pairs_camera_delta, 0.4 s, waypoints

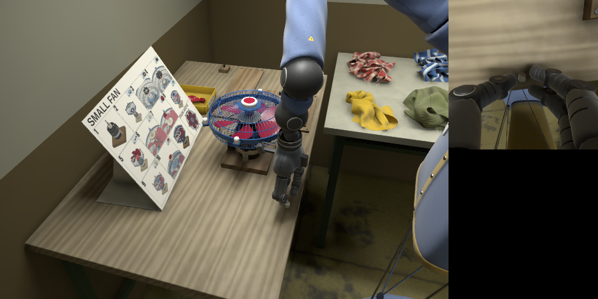R 170 121 1032, 6 76 64, 47 -59 66, 18, tips 0 -21 177, 15 19 178, -15 19 178. Base. Camera 782, -4 -78 -62

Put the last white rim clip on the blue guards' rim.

position x=-1 y=+21 z=+17 rotation rx=-0.5 ry=-0.1 rz=+0.2 grip=+1 thumb thumb_x=+0 thumb_y=+0 thumb_z=+0 index index_x=+0 index_y=+0 index_z=+0 middle middle_x=+0 middle_y=-1 middle_z=-1 | base forward=+0 left=+0 turn_left=+0.0
